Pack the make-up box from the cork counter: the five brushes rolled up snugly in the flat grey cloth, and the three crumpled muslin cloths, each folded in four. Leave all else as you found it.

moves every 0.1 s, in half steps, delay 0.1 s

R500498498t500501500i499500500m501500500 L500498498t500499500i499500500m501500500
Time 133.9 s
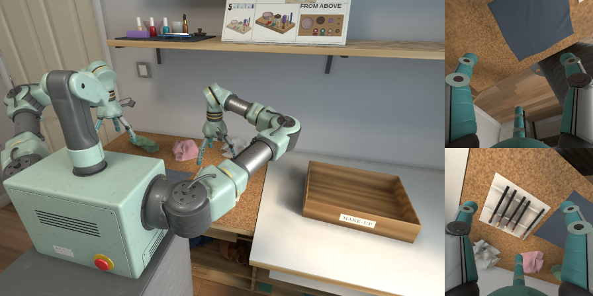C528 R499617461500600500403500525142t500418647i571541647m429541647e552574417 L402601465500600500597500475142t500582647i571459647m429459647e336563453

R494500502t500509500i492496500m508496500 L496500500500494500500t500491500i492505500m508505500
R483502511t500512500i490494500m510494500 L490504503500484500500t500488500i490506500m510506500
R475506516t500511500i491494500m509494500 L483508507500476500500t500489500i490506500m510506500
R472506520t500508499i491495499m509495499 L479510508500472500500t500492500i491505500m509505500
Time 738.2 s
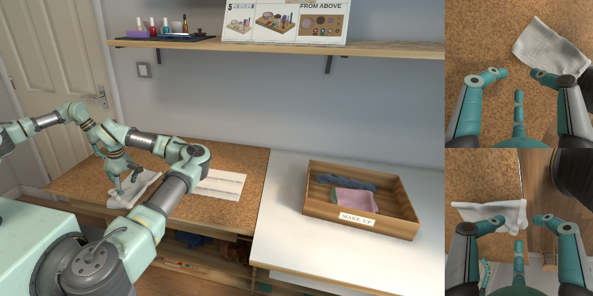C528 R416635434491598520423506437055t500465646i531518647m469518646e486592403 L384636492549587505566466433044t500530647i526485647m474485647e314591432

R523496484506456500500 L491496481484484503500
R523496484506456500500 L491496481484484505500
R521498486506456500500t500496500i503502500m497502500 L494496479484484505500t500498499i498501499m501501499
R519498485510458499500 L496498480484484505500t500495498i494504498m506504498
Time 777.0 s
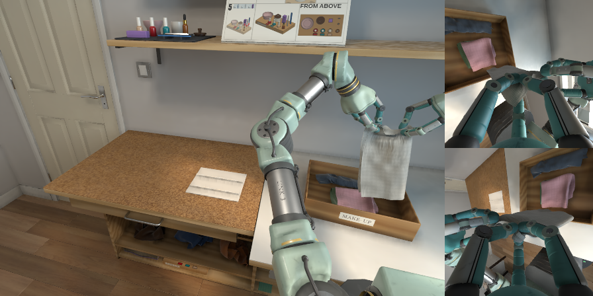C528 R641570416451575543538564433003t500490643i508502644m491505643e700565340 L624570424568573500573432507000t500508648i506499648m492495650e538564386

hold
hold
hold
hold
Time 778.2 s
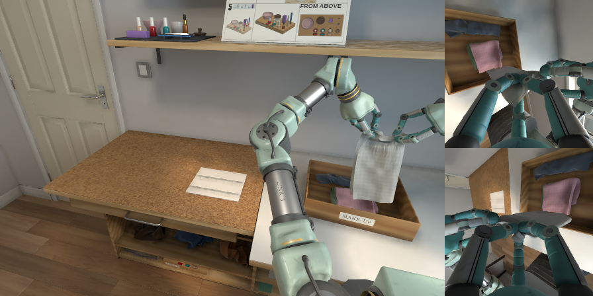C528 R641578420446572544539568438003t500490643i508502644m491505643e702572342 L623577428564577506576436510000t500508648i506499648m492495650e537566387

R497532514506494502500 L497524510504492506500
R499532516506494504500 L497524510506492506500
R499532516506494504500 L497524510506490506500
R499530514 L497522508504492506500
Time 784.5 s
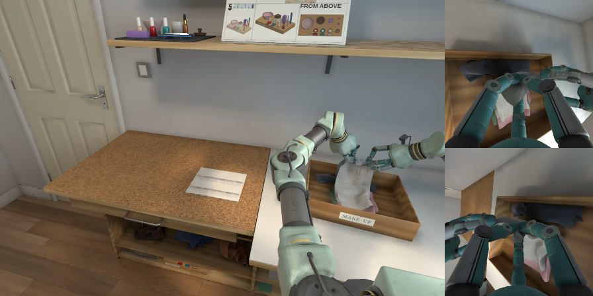C528 R653624458450564559542577452003t500490643i508502644m491505643e692601354 L635621464560573532576435507000t500508648i506499648m492495650e552591394

R497520490 L497518492502500500500
R497516488 L495518488502500500500
R497516486502500500500 L495518486
R493516483 L493518483
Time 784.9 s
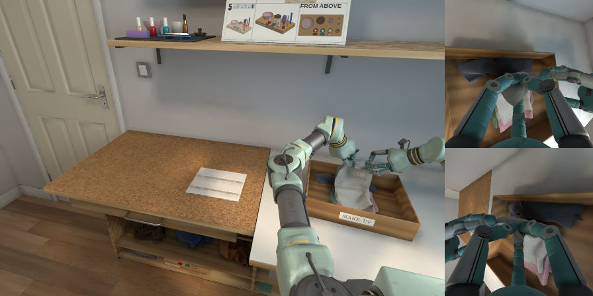C528 R653629457451564560543577453003t500490643i508502644m491505643e694605353 L635625463560573533576435507000t500508648i506499648m492495650e549595394

R492516479 L492516479
R490516473498500500500 L490516473498500500500
R488518467 L486516467
R487516463496498502500 L487516465496500502500
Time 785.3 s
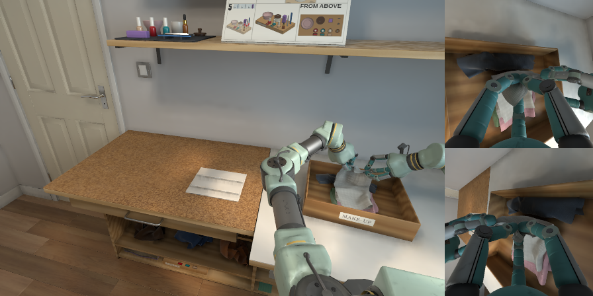C528 R651632453451564560543577452003t500490643i508502644m491505643e698608351 L633629459560573532576435507000t500508648i506499648m492495650e544597394

R489514463 L487514463496502502500
R489512465496498502500 L489512465496502502500
R490512467496498502500 L488512467494502502500
R488510469496496504500 L488510471494502502500
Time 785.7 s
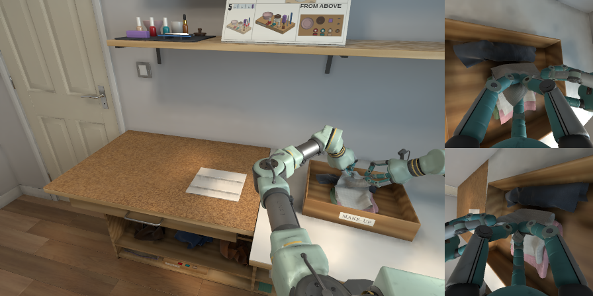C528 R650635448450564558542577451003t500491643i508502644m491505643e701610348 L631631454559574531576436508000t500508648i506499648m492495650e540598394

R490510471496496504500 L490508471494502502500
R492508473496496504500 L490508473494502502500
R492508475494498502500 L490508473494502502500
R492508475494498502500 L492508475494502500500
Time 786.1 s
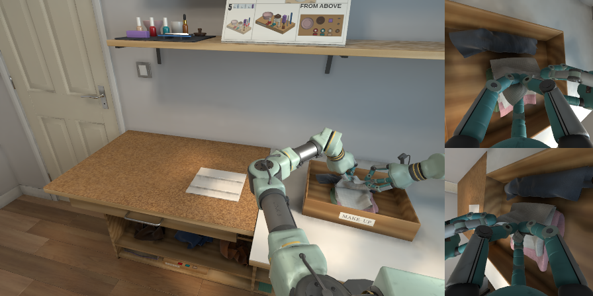C528 R648637443448565555542576450003t500490643i508502644m491505643e704612346 L630634449559576527577437509000t500508648i506499648m492495650e537599394

R492506475494498502500 L492506477494502500500
R494504479496498502500 L493504481494502500500
hold
hold
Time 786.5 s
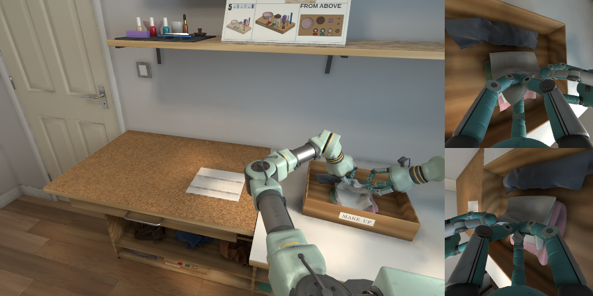C528 R647638440446566552542575448003t500490643i508502644m491505643e706613345 L628635446559577523577437511000t500508648i506499648m492495650e534600394

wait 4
R498496498
hold
hold
R498496498
hold
hold
R497504492498500500500 L497504492498500502500
R495508488494498500500 L493510487494502502500
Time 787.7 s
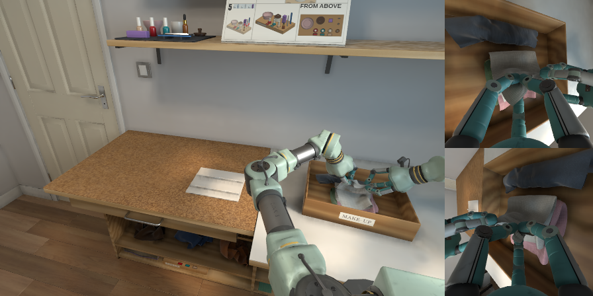C528 R646638440446566552542575448003t500490643i508502643m491505643e705613345 L628635446559577523577437511000t500508648i506499648m492495650e535600394

R493514483492498499500 L491516485490502503500
R493512483492498497500 L491518485490504503500
R493512483492498497500 L493516485490504503500
R495512486490498497500 L495516486490504501500
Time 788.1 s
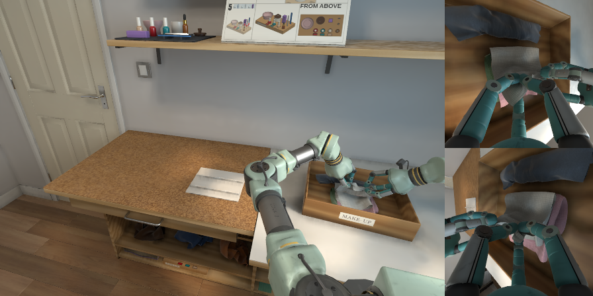C528 R645641437446569549543572445003t500490643i508502644m491505643e705613345 L627638443558579518578439513000t500508648i506499648m492495650e534601394

R495512486490498499500 L495514488492502501500
R495510488492498499500 L495514488494502504500
R495510488492498499500 L495512488494502504500
R497510490494498498500 L497512488494502504500
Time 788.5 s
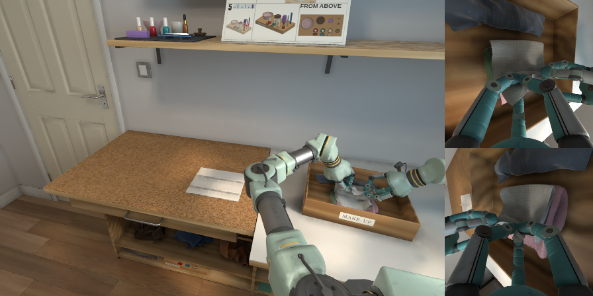C528 R645643436446571545544569442003t500490643i508502644m491505643e705613345 L626641442558581514579441515000t500508648i506499648m492495650e534602394

R497508490494498498500 L497512490492502503500
R497508492494498498500 L497512492494502504500
R497508492492498499500 L497512492494502504500
R497508492492498499500 L499510492494502504500
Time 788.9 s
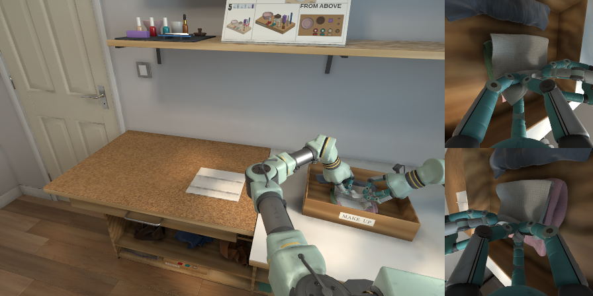C528 R644645434446574541545566440003t500490643i508502644m491505643e704613346 L626644440556582509581443516000t500508648i506499648m492495650e535602394

hold
hold
L498498498
hold
